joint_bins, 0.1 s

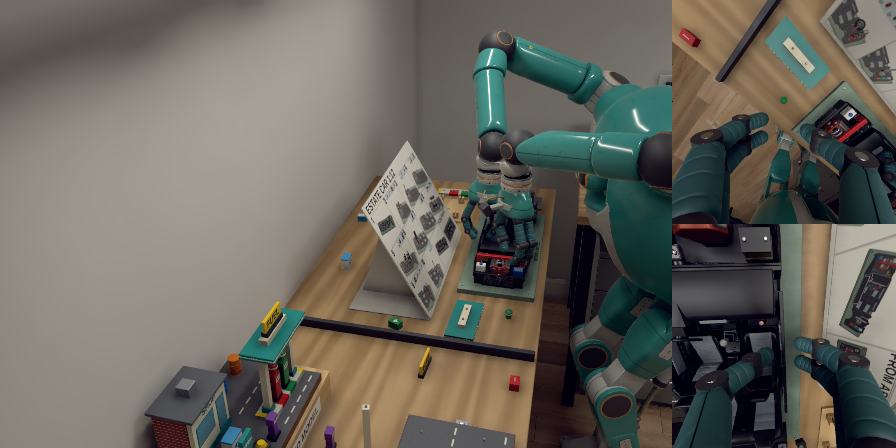R joints 136 33 -115 109 106 -52 106, 412 4 869, 7 -2 -100, 97 -24 7, 22, tips 0 -20 145, 12 19 146, -12 19 147. L joints 134 93 -108 127 -73 78 -11, 391 283 972, 0 0 -100, 42 -91 0, 34, tips 0 26 145, 12 -25 146, -12 -25 147. Torso joints 428. Base. Camera 640 1535 1688, 8 -89 -46, -100 -6 -6

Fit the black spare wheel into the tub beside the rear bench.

131 131 130 129 132 126 126 48 128 125 128 128 130 128 128 130 128 128 128 128 128 128 128 128 70 128 128 128 128 128 128 128 128 128 128 128 128 128
